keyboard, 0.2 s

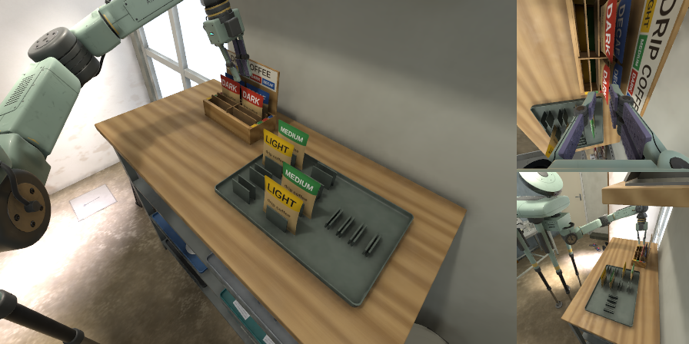R -45 306 709, 31 95 -5, 69 -19 70, 22. Base. Camera 502, 1 71 71, 100 -2 0

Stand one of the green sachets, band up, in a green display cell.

> d26 f5 s35
